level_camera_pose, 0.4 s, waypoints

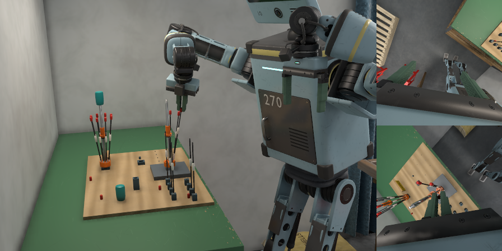R -38 353 1630, -8 93 36, 94 19 -28, 8. L 287 247 1133, 0 100 0, -50 0 86, 110. Base. Camera 625, -1 25 97, 100 4 0
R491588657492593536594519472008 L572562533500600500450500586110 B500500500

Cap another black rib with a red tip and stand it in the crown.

R490590657492593535594518472000
